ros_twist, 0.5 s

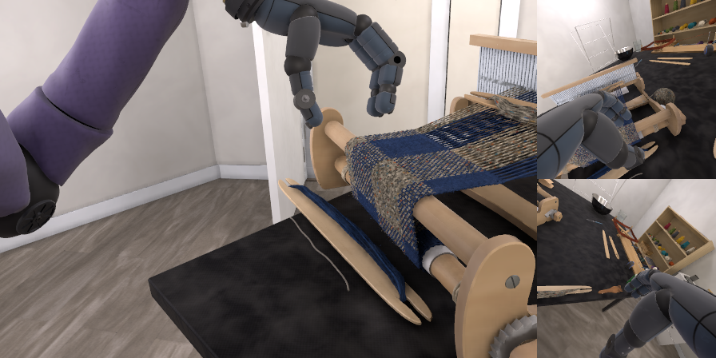R 413 15 300, 0 0 -100, 100 0 0, 83, tips 17 -11 104, 26 92 107, 7 92 107. L 295 525 211, 15 -34 -93, -92 -40 -1, 47, tips 17 -11 106, 26 -74 107, 7 -74 107. Camera 304 125 313, -19 90 -38, 98 16 -10

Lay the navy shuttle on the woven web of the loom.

right_twist: {linear: {x: 0.000, y: 0.000, z: 0.000}, angular: {x: 0.00, y: 0.00, z: 0.00}}
right_gripper: {position: 0.083}
right_thumb: {thumb_x: 0.000, thumb_y: 0.000, thumb_z: 0.000}
right_index: {index_x: 0.000, index_y: 0.000, index_z: 0.000}
right_middle: {middle_x: 0.000, middle_y: 0.000, middle_z: 0.000}
left_twist: {linear: {x: -0.071, y: 0.087, z: -0.066}, angular: {x: -0.79, y: -0.19, z: 0.87}}
left_gripper: {position: 0.045}
left_thumb: {thumb_x: -0.003, thumb_y: 0.029, thumb_z: 0.003}
left_index: {index_x: 0.000, index_y: -0.014, index_z: 0.003}
left_middle: {middle_x: 0.000, middle_y: -0.002, middle_z: 0.001}
